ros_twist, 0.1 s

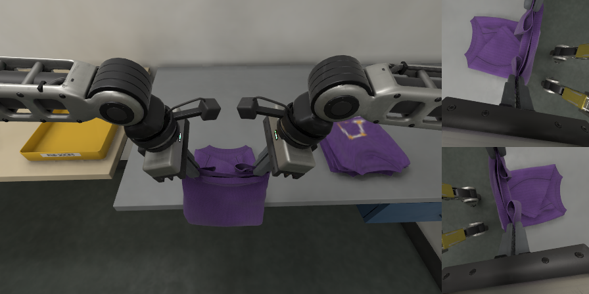R 365 -77 958, 12 30 -95, 99 3 14, 3. L 361 55 958, 14 -29 -95, -99 -2 -14, 4. Base. Head 0 49. Camera 118 0 1302, 66 0 -75, 0 -100 0

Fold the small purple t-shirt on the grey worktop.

right_twist: {linear: {x: 0.091, y: -0.002, z: -0.020}, angular: {x: 0.03, y: 0.20, z: 0.09}}
right_gripper: {position: 0.001}
left_twist: {linear: {x: 0.085, y: 0.003, z: -0.026}, angular: {x: -0.02, y: 0.22, z: -0.02}}
left_gripper: {position: 0.001}
cmd_vel: {linear: {x: 0.000, y: 0.000}, angular: {z: 0.00}}
head: {pan: 0.00, tilt: 0.00}
